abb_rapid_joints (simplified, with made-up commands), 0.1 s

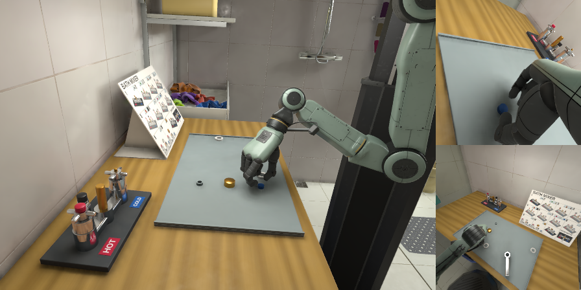R joints 69 -15 132 33 -97 -52, 295 -231 24, 0 0 -100, 99 -12 0, 18, tips 22 30 129, 23 82 130, 8 52 90, -13 49 79. Torso joints 640. Base. Camera 896 143 456, -67 -62 -41, -69 72 5
MoveAbsJ [69.0,-14.9,132.0,32.5,-96.6,-52.5], v10, fine, tool0;
g_MoveTo 18.3;
Set_thumb [22.2,29.6,128.8];
Set_index [23.1,81.7,130.4];
Set_middle [8.1,52.3,89.7];
Set_ring [-13.3,48.7,79.4];
Set_torso [640.5];
Set_base [0.0,0.0,0.0];

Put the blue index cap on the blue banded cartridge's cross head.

MoveAbsJ [69.0,-15.8,129.8,32.4,-93.9,-54.2], v150, fine, tool0;
g_MoveTo 14.0;
Set_thumb [22.2,31.0,128.7];
Set_index [23.1,76.7,130.4];
Set_middle [8.1,52.5,89.1];
Set_ring [-13.3,49.1,78.8];
Set_base [0.1,0.0,0.0];
